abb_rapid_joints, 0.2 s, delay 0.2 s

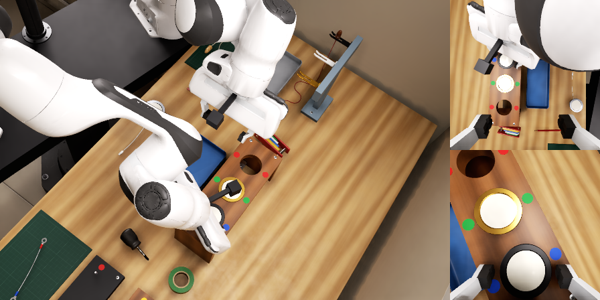R joints 15 26 11 110 37 29 98, 667 -47 137, 15 48 -87, 97 -25 3, 74. L joints 48 -1 -21 118 26 49 -65, 575 55 320, 10 -42 -90, -97 -23 0, 80. Camera 865 -366 1221, -24 38 -89, 68 72 12
T_ROB_R: MoveAbsJ [15.3,25.8,10.9,109.9,37.4,29.1,97.7], vmax, fine, tool0;
T_ROB_R: g_MoveTo 73.7;
T_ROB_L: MoveAbsJ [47.7,-1.1,-21.2,117.8,25.9,49.0,-65.0], vmax, fine, tool0;
T_ROB_L: g_MoveTo 79.9;

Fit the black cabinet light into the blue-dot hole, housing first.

T_ROB_R: MoveAbsJ [15.1,25.4,10.7,108.7,37.3,31.9,99.0], vmax, fine, tool0;
